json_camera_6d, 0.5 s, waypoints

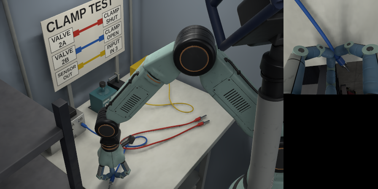R -101 282 1128, 0 79 61, 22 60 -77, 2, tips 0 -1 131, 12 9 131, -9 6 130. Base. Camera 954, 0 -79 -62
{"arm": {"position": [-0.101, 0.282, 1.128], "rotation": [0.976, -0.136, 0.171, 0.219, 0.599, -0.770], "gripper": 0.002, "thumb": [0.000, -0.001, 0.131], "index": [0.012, 0.009, 0.131], "middle": [-0.009, 0.006, 0.130]}, "base": [0.000, 0.000, 0.000]}

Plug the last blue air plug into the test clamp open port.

{"arm": {"position": [-0.101, 0.277, 1.126], "rotation": [0.976, -0.137, 0.170, 0.219, 0.598, -0.771], "gripper": 0.000, "thumb": [0.000, 0.010, 0.122], "index": [-0.003, -0.002, 0.119], "middle": [0.004, -0.002, 0.119]}, "base": [0.000, 0.000, 0.000]}
